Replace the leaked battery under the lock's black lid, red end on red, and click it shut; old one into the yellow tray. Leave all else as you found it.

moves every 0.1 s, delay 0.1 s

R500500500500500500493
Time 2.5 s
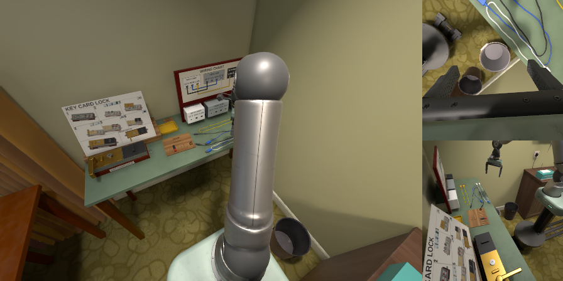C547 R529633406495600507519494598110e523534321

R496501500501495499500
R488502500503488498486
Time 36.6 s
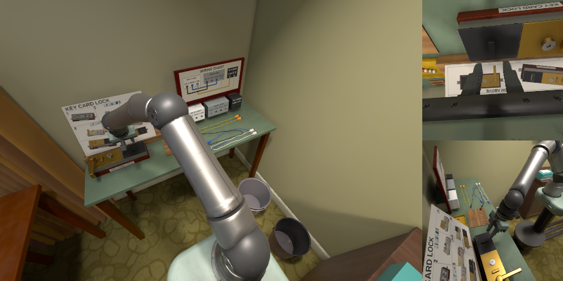C547 R392652395480591537411500454032e474558332

hold
hold
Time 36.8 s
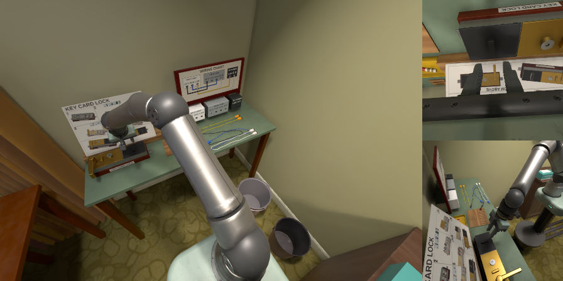C547 R392651395480591537411500454032e474558332

hold
hold
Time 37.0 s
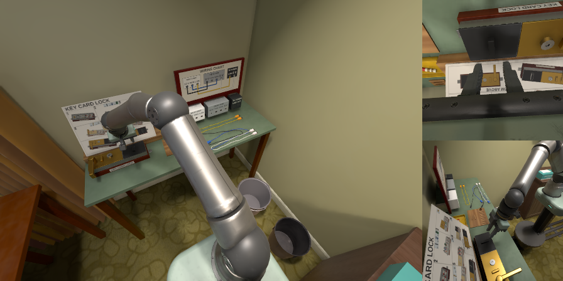C547 R392651395480591537411500454032e474558332

hold
hold
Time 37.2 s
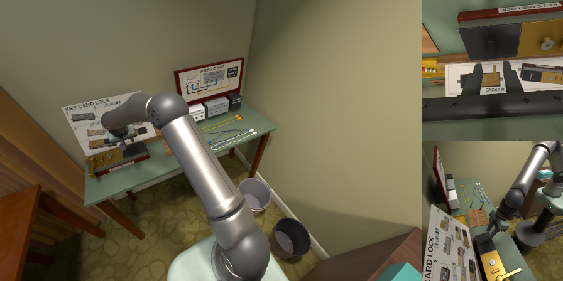C547 R392651395480591537411500454032e474558332

hold
hold
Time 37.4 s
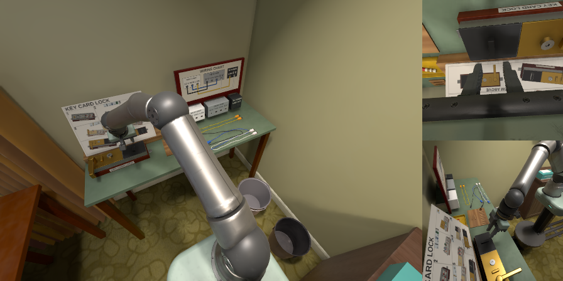C547 R392651395480591537411500454032e474558332

done
